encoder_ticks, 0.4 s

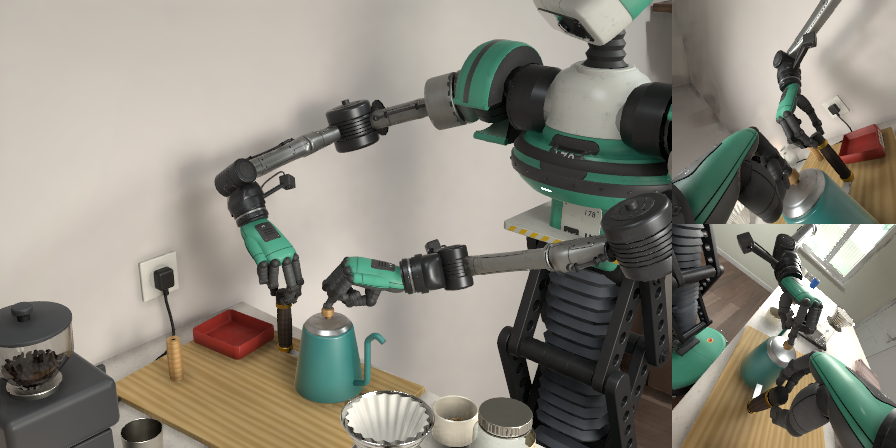R joints 50 62 -53 78 108 -79 -79, 458 -331 162, -1 -1 -100, 7 100 -1, 26, tips 15 26 124, 24 69 126, 6 66 124, -10 43 56, -22 41 51. L joints 75 9 -112 94 -24 -42 110, 440 -219 172, 44 -48 -76, -51 56 -65, 0, tips 21 -44 80, 17 -51 125, 6 -44 75, -10 -40 66, -22 -39 60. Torso joints 459. Base. Camera 1292 697 811, -64 -68 -37, -72 69 -1
2614,2751,1447,2934,3281,1146,1144,26,15,26,124,24,69,126,6,66,124,-10,43,56,-22,41,51,2900,2156,774,3116,1775,1566,3295,0,21,-44,80,17,-51,125,6,-44,75,-10,-40,66,-22,-39,60,459,0,0,2048

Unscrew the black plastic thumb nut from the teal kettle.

2501,2934,1447,3206,3104,1531,1777,29,15,25,124,23,68,125,6,68,125,-10,40,62,-21,39,57,2894,2152,770,3103,1775,1572,3297,0,21,-45,80,17,-51,124,6,-43,75,-10,-40,67,-22,-39,59,459,0,0,2048
